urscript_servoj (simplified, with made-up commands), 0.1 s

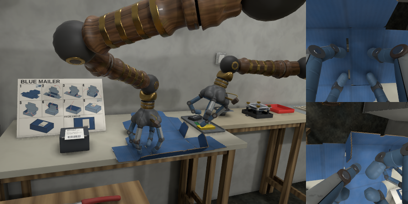R joints 52 67 -104 127 64 -71 33, 512 -39 133, 6 37 -93, 70 64 30, 15, tips 0 0 179, 34 0 132, 0 34 132, -34 0 133. L joints 45 77 -114 104 69 -72 12, 615 199 22, 0 4 -100, -59 80 3, 70, tips 0 45 179, 45 0 179, 0 -45 179, -44 0 179. Torso joints 450. Base. Camera -192 643 457, 84 -49 -24, -50 -87 5
right: servoj([0.9052, 1.1743, -1.8235, 2.2171, 1.1204, -1.2386, 0.5730])
right: rq_move(236)
right: set_thumb([0.000, 0.000, 0.179])
right: set_index([0.034, 0.000, 0.132])
right: set_middle([0.000, 0.034, 0.132])
right: set_ring([-0.034, 0.000, 0.133])
left: servoj([0.7886, 1.3380, -1.9949, 1.8078, 1.2039, -1.2583, 0.2028])
left: rq_move(163)
left: set_thumb([0.000, 0.045, 0.179])
left: set_index([0.045, 0.000, 0.179])
left: set_middle([0.000, -0.045, 0.179])
left: set_ring([-0.044, 0.000, 0.179])
set_torso([0.450])
set_base([0.000, 0.000, 0.0000])

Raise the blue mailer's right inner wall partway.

right: servoj([0.9116, 1.1694, -1.8285, 2.2250, 1.1020, -1.2443, 0.5982])
right: set_middle([0.000, 0.035, 0.132])
right: set_ring([-0.034, 0.000, 0.132])
left: servoj([0.7793, 1.3363, -2.0031, 1.8011, 1.1942, -1.2635, 0.2098])
left: rq_move(158)
left: set_index([0.045, 0.002, 0.180])
left: set_middle([0.000, -0.049, 0.181])
set_base([0.000, 0.000, 0.0003])
